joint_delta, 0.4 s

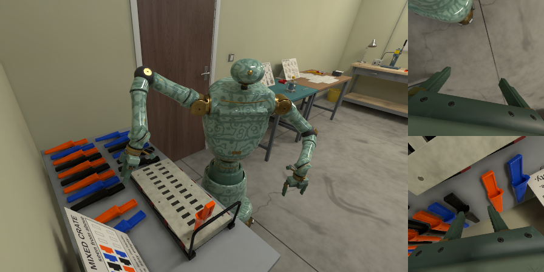R joints 9 124 -36 113 -117 40 -83, 399 -606 878, 27 -37 -89, 93 33 14, 52. L joints 9 55 -32 116 70 -94 68, 339 326 627, 0 0 -100, 0 100 0, 110. Torso joints 228. Base. Camera 1149 -400 1515, -85 16 -49, 16 99 6

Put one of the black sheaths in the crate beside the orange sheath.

R532461367495219461578500 L500500500500500499500500 B500500500
